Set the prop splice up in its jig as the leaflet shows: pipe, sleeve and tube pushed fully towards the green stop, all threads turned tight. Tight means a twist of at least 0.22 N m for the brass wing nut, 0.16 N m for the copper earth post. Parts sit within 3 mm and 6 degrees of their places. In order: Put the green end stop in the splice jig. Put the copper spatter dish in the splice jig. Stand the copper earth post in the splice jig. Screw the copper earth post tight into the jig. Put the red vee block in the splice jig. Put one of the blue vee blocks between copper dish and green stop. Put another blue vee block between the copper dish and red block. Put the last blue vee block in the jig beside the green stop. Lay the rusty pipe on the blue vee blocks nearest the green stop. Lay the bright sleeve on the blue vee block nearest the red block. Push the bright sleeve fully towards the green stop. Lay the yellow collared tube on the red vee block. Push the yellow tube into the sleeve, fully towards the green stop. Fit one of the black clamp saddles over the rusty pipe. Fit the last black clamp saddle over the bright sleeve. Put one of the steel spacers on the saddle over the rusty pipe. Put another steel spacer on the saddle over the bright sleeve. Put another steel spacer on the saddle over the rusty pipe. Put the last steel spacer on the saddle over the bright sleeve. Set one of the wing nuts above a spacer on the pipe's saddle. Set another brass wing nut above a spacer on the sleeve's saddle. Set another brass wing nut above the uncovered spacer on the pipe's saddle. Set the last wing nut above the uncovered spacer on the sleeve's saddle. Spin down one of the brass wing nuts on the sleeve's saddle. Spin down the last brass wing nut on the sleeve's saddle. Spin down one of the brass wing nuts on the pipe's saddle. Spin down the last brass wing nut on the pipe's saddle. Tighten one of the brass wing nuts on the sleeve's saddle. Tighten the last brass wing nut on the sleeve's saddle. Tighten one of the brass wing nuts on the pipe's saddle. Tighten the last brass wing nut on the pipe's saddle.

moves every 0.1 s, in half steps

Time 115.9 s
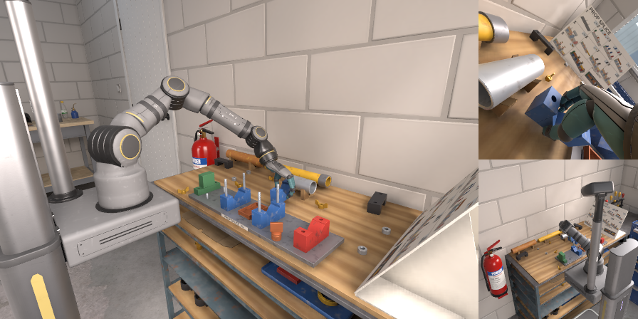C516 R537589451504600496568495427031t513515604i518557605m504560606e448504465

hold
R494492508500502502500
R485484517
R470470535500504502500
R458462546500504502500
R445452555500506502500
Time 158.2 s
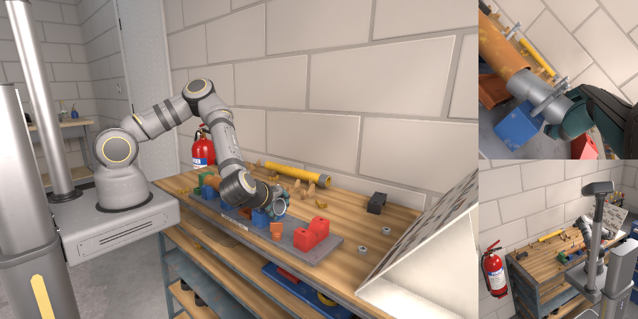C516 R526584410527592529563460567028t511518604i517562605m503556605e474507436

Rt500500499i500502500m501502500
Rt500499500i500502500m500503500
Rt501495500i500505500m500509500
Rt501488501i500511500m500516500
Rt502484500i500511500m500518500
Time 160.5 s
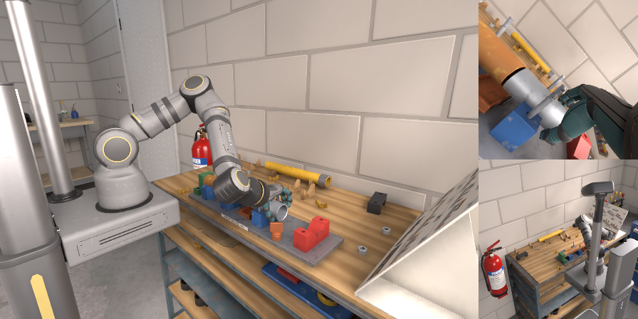C516 R526583409531591527568459561046t513510605i517569606m504568606e473504437

Rt500498500i500494500m500499500
Rt501510499i500495499m500497499
Rt502523496i500488498m500493498
Rt503532492i500482496m500489497
hold
R502500500t502532490i500479495m500486496
R504500502e502508504
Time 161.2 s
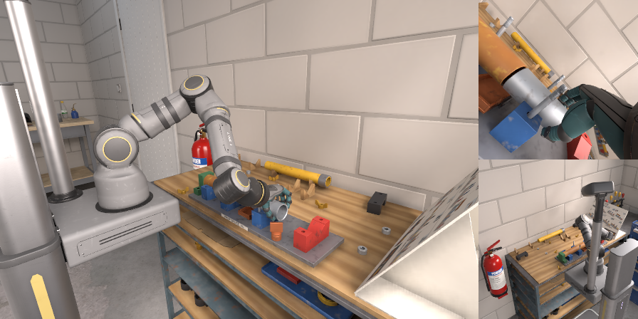C516 R526583409531591527568459561041t513513605i518566605m504566605e473504437

R502500504i499479495
R500498506
R496500508
R496500508
R496500506
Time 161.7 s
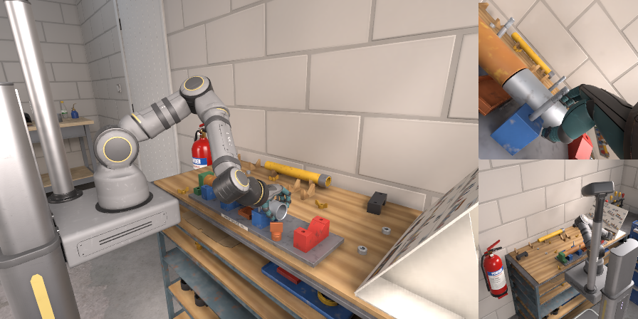C516 R526583410531591527568459561041t512512604i517566605m504566605e473505438

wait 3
Rt502517498i500490499m500493499
Rt501500500i500499500m500499500
Rt500499500i500501500m500501500
Rt500499500i500502500m500502500
Rt500499500i500502500m500502500
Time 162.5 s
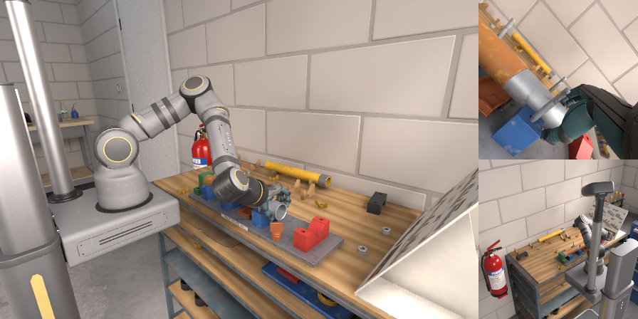C516 R525583410531591527568459561045t512509604i517567605m503567605e472505438

Rt500499500i500503500m500503500
Rt500493500i500507500m500507500
Rt501494500i500505500m500505500
Rt501497500
hold
Rt500501500
Rt500501500
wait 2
R498490498i501500500
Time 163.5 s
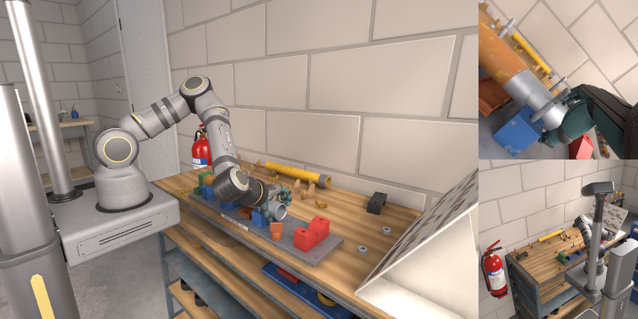C516 R525583410531591527568459561056t513505605i517573605m503573605e472505438

R492476494
R491458480494502500500t500502500i500499500m500499500
R496446458486508499500t500508500i500495500m500497500
R511452430474516499500t500503500i500498500m500499500
R530474407460524500500t500499500i500501500e495502512
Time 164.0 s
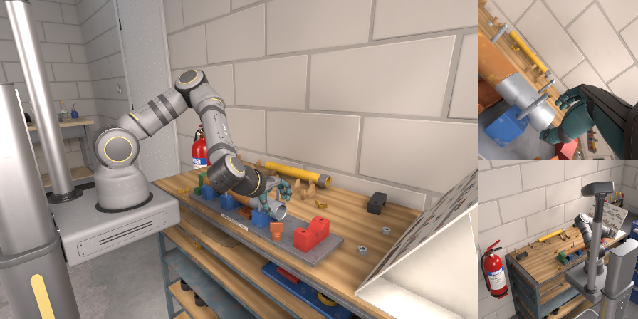C516 R525575404532593520570463561049t513509605i518570605m503572606e469500438

R547496394450530500500t500497500i500502500e507522516
R557508389444532499500e513536519
R559512387444534497500e517542517
R559512387442534497500e519550513
R559512387442534497500e524558509
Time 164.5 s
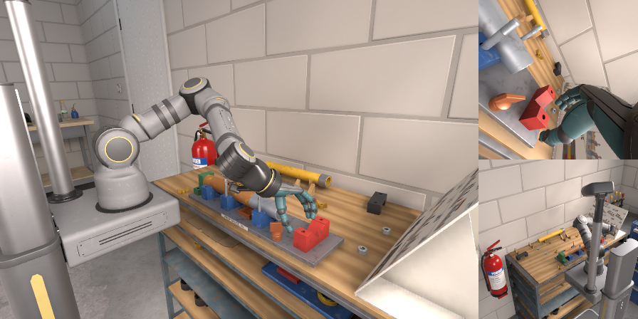C516 R535576380532592478583484554053t513506605i518572605m503572605e472507441

R561514387442534497500e526566507
R557524395448532498500
R550538410456526498500
R539552434470518499500
R526560455482510499500
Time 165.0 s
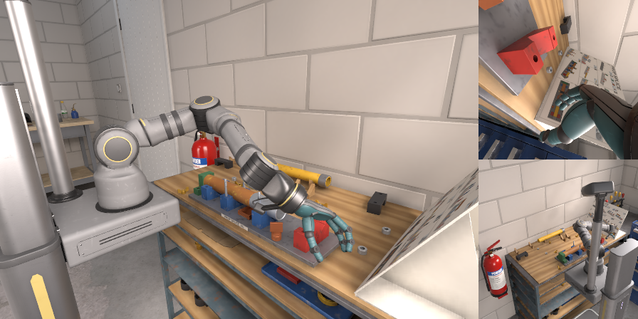C516 R546581359525579443592499539053t513506605i518572605m503572605e478520440

R517560473
R513556485e513542485
R508542490e508536490
Re504522496
hold
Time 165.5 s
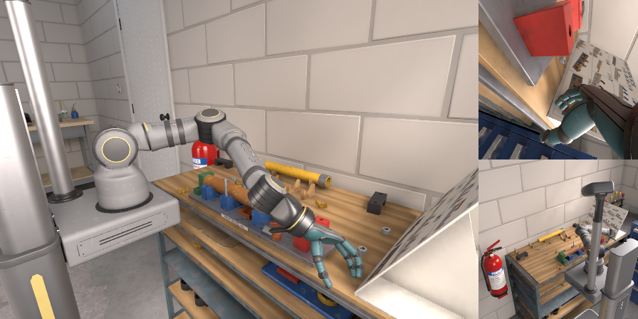C516 R549591355523576440593501537053t513506605i518572605m503572605e480528436

hold
hold
R508502490500498500500
R517502481500494500500
R525502469500490500500
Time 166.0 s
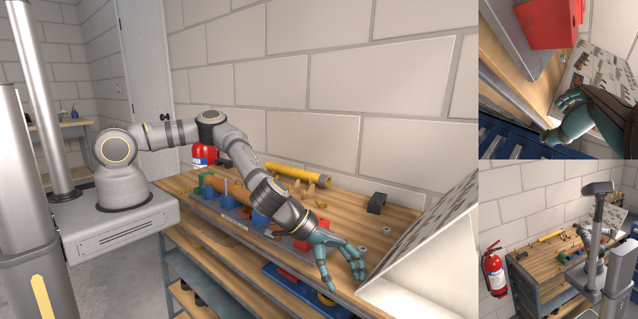C516 R550592353524576440593500538053t513506605i518572605m503572605e481528435

R530500465500488498500
R532500463500486498500m500501500
R532500463500486500500
R534500466500486500500m500502500
R534500466500486500500
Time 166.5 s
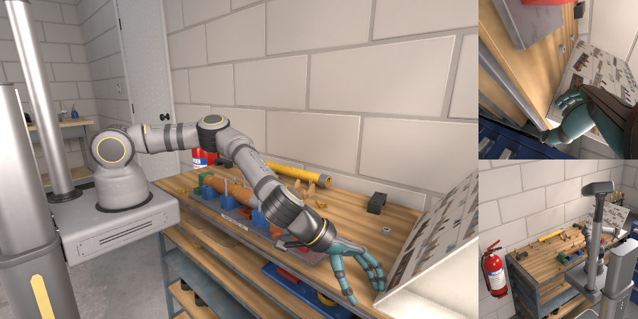C516 R557592345530576443588500547053t513506605i518572605m504571605e484530424

R534500466500486500500m500503500
R534500466500486500500
R536500468500486500500
R535500470500488500500
R533498472500488498500
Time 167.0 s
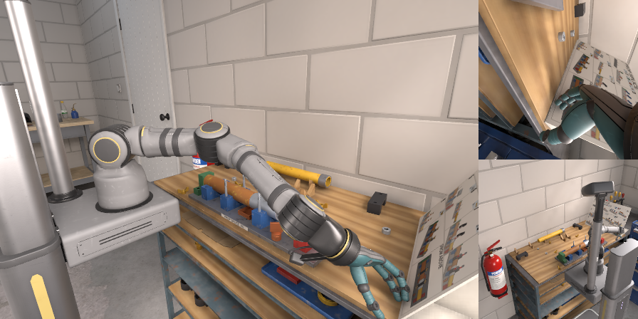C516 R564592339535577446584500555053t513506605i518572605m504573605e484533410

R531498475500490498500
R521498483m499502501
R510500490500496500500
hold
hold
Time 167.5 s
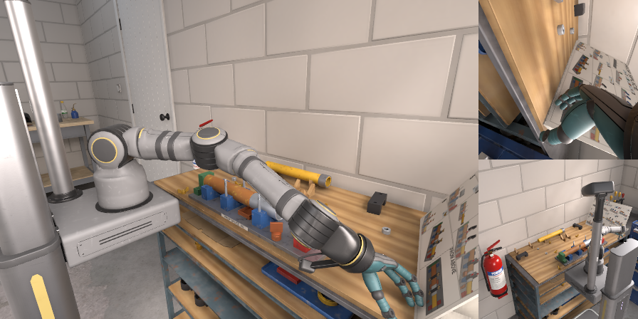C516 R568592336538577448581500559054t513506605i518572605m503574605e483535403

hold
R498488504m500501500e502500510
R492474508
R487452511m501499500
R485436511
R488436509
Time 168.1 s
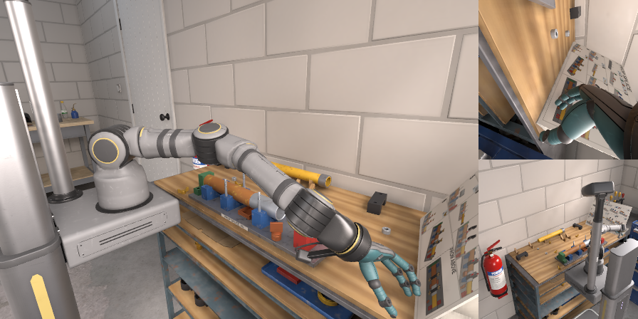C516 R566586337538576448581500559054t513506605i518572605m504574606e484532406

R490446508
R494466506
hold
hold
hold
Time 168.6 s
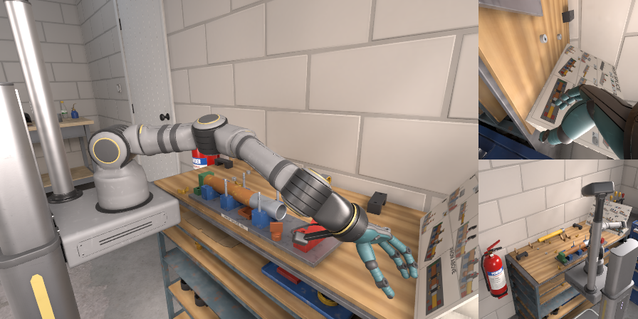C516 R565579338538577448581500559054t513506605i518572605m504573606e484528409

hold
Re498492500
Re494468490
Re491450480
Re485438471
R500498502e482440467
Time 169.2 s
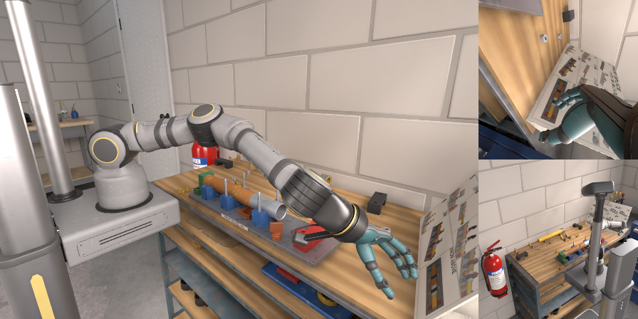C516 R565579338538576448581500559054t513506605i518572605m504573606e482522406

Re478442463
R500498502e476448459
Re474454455
Re472460453
Re472466455
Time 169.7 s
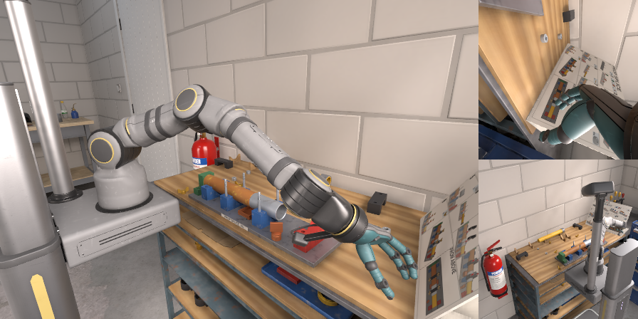C516 R564579338538576448581500559054t513506605i518572605m504573606e478511398

R500496502
hold
hold
hold
R499498520502500502500t500499500i500501500
R498498544504500502500
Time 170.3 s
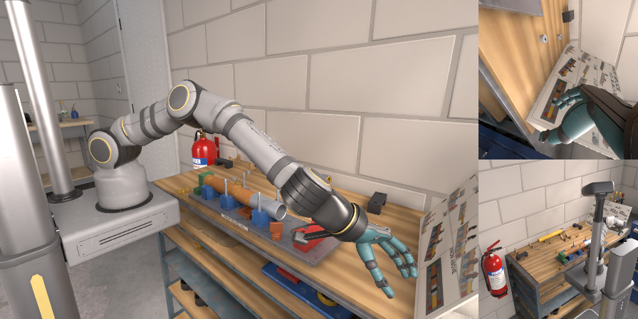C516 R564579338538577448581500559054t513506605i518572605m504573606e475508394

R498496580508498504500
R497494608512496507500i500501500
R496494630516496509500m500501500
R495494640516496509500
R493496644518496509500
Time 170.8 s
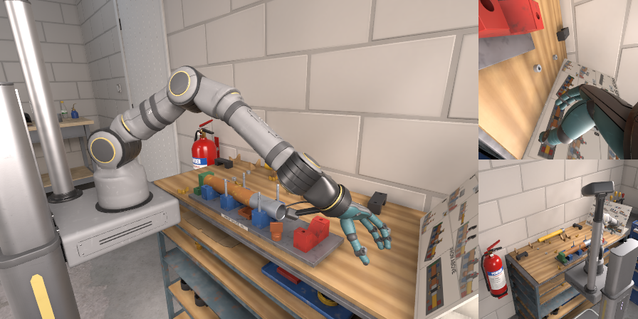C516 R564578360536582455580498560055t513506605i518574605m504574606e474500404

R493496644518496509500
R493494646518496511500
R495494646516496511500
R495494646516496509500
R495496646516496509500
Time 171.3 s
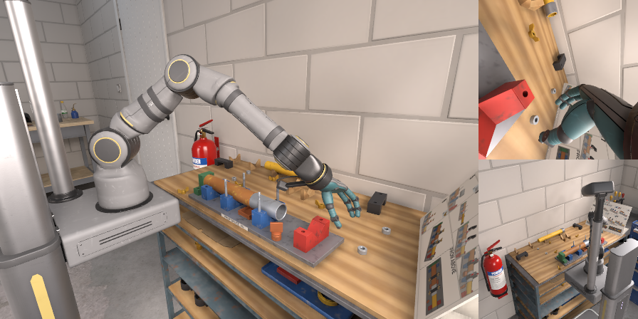C516 R563577390531589466578496562055t513506605i518574605m504574606e470493416

R495494644518496509500
R495494644518496509500
R495494646518496509500
R493496646518496509500
R495496646516496509500
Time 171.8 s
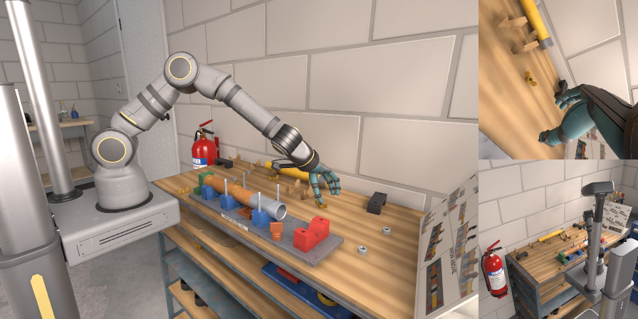C516 R561577420526594478577493564055t513506605i518574605m504574606e466491426

R495496644516496509500
R495496644516496509500
R495494644518496509500
R495496644518496509500
R495494644518496509500
